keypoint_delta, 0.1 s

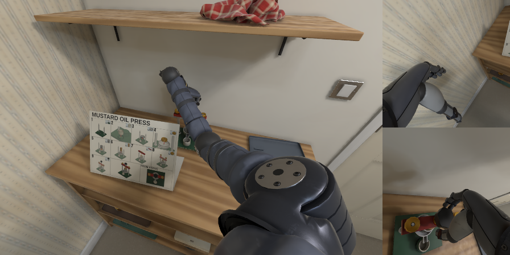R -7 451 679, 0 100 0, 78 0 62, 54, tips 14 12 124, 24 81 125, 5 81 125, -10 43 57, -22 41 52. L -542 243 75, 0 100 0, 73 0 -68, 96, tips 15 12 123, 21 -106 124, 4 -106 125, -13 -107 122, -28 -104 102. Base. Head -47 41. Camera 670, 0 66 75, 100 0 0

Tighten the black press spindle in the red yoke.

R501499499526500475474500526t500498500i500502500m501502500r500498506l501498506 L502499500499501499499500499 B500500500 E501500
